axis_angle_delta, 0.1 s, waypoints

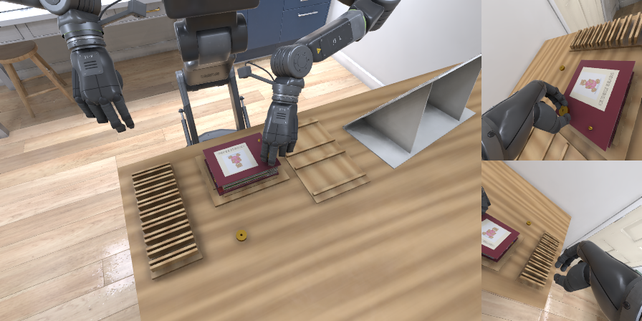R 421 -288 198, 0 0 -100, 100 1 0, 10, tips 15 34 124, 24 59 125, 7 59 125, -10 40 66, -22 39 60. L 495 17 59, 1 0 -100, -86 51 -1, 15, tips 17 -32 123, 24 -62 124, 6 -63 124, -10 -40 61, -21 -40 56. Base. Camera 864 -180 556, -59 19 -79, 31 95 0

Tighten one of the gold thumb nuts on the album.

right position: 0.1 -0.1 0.0; rotation: 0.97 0.01 -0.24 0.1; gripper: 1.0; thumb: 0.1 0.0 0.0; middle: 0.0 0.1 0.0; ring: 0.0 0.0 0.0; little: 0.0 -0.1 -0.1
left position: 0.1 0.0 0.1; rotation: -0.02 0.01 -1.00 27.3; gripper: 0.0; thumb: 0.0 -2.6 -1.0; index: -0.2 1.2 -0.4; middle: 0.0 1.2 -0.5; ring: 0.0 0.0 -0.3; little: 0.1 -0.1 -0.2
base: 0.1 0.0 0.0
